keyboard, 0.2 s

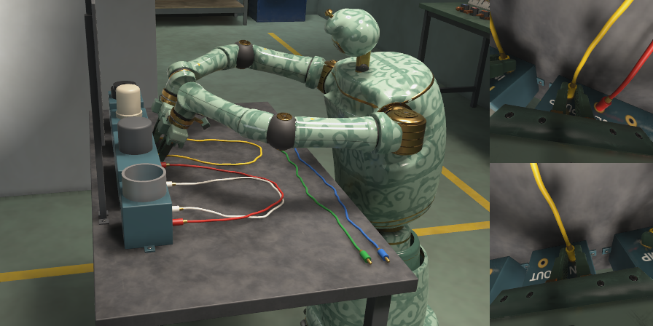R -255 707 1728, -39 92 -9, 24 1 -97, 14. L -221 707 1595, -45 88 12, 23 25 -94, 14. Base. Camera 754, 1 41 91, 100 -3 0

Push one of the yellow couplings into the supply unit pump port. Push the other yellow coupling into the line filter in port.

R> x14 L> x14
